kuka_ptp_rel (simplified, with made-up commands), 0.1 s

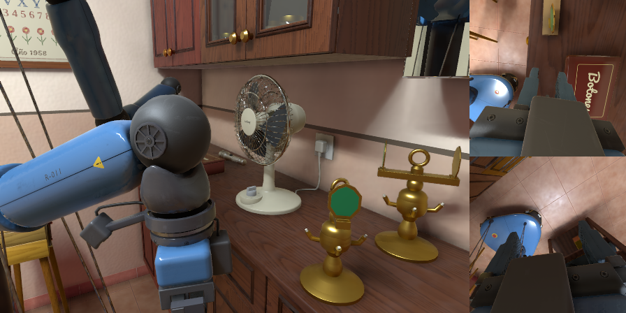R joints 24 -5 119 -2 -108 -26, 383 -355 114, 8 -7 -99, 3 -100 7, 94. L joints 60 13 101 -13 -101 46, 273 646 142, -8 29 -95, 94 34 2, 30. Torso joints 802. Base. Camera 392 -633 389, 12 96 -25, 99 -12 0

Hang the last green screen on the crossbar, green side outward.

L: PTP_REL {A1 1.42, A2 2.58, A3 -5.13, A4 -0.98, A5 2.15, A6 1.91}
